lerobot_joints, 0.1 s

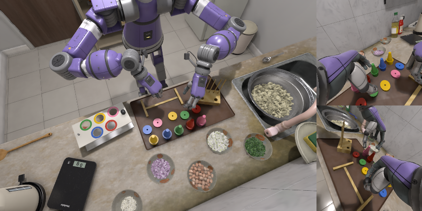R joints 89 53 -72 130 65 -72 44, 407 -85 155, -9 3 -100, 83 55 -6, 15, tips 15 31 124, 23 61 125, 5 60 124, -10 43 56. L joints 84 43 -63 112 -120 64 -125, 506 37 178, -5 -35 -94, -96 29 -6, 60, tips 15 -9 124, 24 -85 126, 6 -85 125, -10 -40 66. Torso joints 494. Base. Camera 806 -199 855, -42 13 -90, 34 94 -2
{"right_j1.pos": 89.5, "right_j2.pos": 53.3, "right_j3.pos": -71.7, "right_j4.pos": 129.8, "right_j5.pos": 64.7, "right_j6.pos": -72.0, "right_j7.pos": 44.1, "right_grip.pos": 15, "right_thumb_x.pos": 14.9, "right_thumb_y.pos": 31.2, "right_thumb_z.pos": 123.8, "right_index_x.pos": 23.2, "right_index_y.pos": 61.5, "right_index_z.pos": 125.2, "right_middle_x.pos": 5.2, "right_middle_y.pos": 60.4, "right_middle_z.pos": 124.3, "right_ring_x.pos": -9.9, "right_ring_y.pos": 43.2, "right_ring_z.pos": 55.8, "left_j1.pos": 83.7, "left_j2.pos": 42.9, "left_j3.pos": -63.2, "left_j4.pos": 112.2, "left_j5.pos": -120.4, "left_j6.pos": 64.4, "left_j7.pos": -125.3, "left_grip.pos": 63, "left_thumb_x.pos": 15.5, "left_thumb_y.pos": -9.3, "left_thumb_z.pos": 124.3, "left_index_x.pos": 23.6, "left_index_y.pos": -84.5, "left_index_z.pos": 125.6, "left_middle_x.pos": 6.0, "left_middle_y.pos": -84.7, "left_middle_z.pos": 125.5, "left_ring_x.pos": -10.0, "left_ring_y.pos": -40.3, "left_ring_z.pos": 66.0, "t1.pos": 493.6, "forward.pos": 0.0, "left.pos": 0.0, "turn_left.pos": 0.0}

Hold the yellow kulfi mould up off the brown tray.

{"right_j1.pos": 88.1, "right_j2.pos": 61.5, "right_j3.pos": -69.9, "right_j4.pos": 129.8, "right_j5.pos": 66.1, "right_j6.pos": -70.7, "right_j7.pos": 42.3, "right_grip.pos": 0, "right_thumb_x.pos": 17.8, "right_thumb_y.pos": 51.6, "right_thumb_z.pos": 116.7, "right_index_x.pos": 21.2, "right_index_y.pos": 48.5, "right_index_z.pos": 120.3, "right_middle_x.pos": 5.3, "right_middle_y.pos": 52.5, "right_middle_z.pos": 120.6, "right_ring_x.pos": -9.9, "right_ring_y.pos": 43.0, "right_ring_z.pos": 55.9, "left_j1.pos": 86.0, "left_j2.pos": 32.8, "left_j3.pos": -66.8, "left_j4.pos": 104.6, "left_j5.pos": -125.7, "left_j6.pos": 66.1, "left_j7.pos": -125.6, "left_grip.pos": 63, "left_thumb_x.pos": 15.5, "left_thumb_y.pos": -9.2, "left_thumb_z.pos": 124.3, "left_index_x.pos": 23.7, "left_index_y.pos": -83.9, "left_index_z.pos": 125.6, "left_middle_x.pos": 6.8, "left_middle_y.pos": -84.8, "left_middle_z.pos": 125.8, "left_ring_x.pos": -10.0, "left_ring_y.pos": -40.3, "left_ring_z.pos": 66.3, "t1.pos": 493.6, "forward.pos": -0.1, "left.pos": -0.2, "turn_left.pos": 0.0}
